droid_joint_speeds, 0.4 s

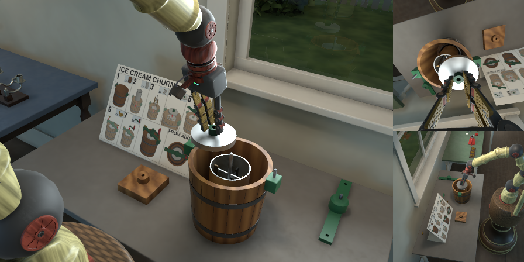R joints 8 -19 45 101 -1 36 6, 522 -76 324, 27 -5 -96, 23 97 1, 26. Torso joints 203. Base. Camera -152 -399 809, 72 40 -56, 49 -87 2

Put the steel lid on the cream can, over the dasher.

[0.24, 0.11, 0.03, -0.06, 0.11, -0.08, -0.30, 1.00, 0.000, 0.000, 0.000, 0.000]
